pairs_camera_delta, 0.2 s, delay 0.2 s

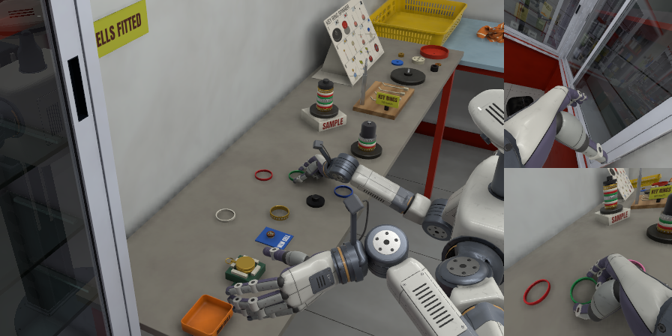R 158 21 2012, -71 45 55, 28 -53 80, 37, tips 17 12 125, 15 82 126, 6 44 68, -10 41 60, -22 40 55. L 0 173 1010, -82 1 57, 50 -47 73, 96, tips 15 12 123, 21 -106 124, 4 -106 125, -13 -107 122, -28 -104 102. Base. Camera 1127, -1 -84 -54

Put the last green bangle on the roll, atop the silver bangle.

R: position x=+19 y=-32 z=-6 rotation rx=-0.1 ry=+0.8 rz=+0.3 grip=-15 thumb thumb_x=-2 thumb_y=+4 thumb_z=+0 index index_x=+0 index_y=-3 index_z=+0 middle middle_x=+0 middle_y=+0 middle_z=+0 ring ring_x=+0 ring_y=+0 ring_z=+1 little little_x=+0 little_y=+0 little_z=+0 | L: position x=+0 y=+0 z=+0 | base forward=+0 left=+0 turn_left=+0.0
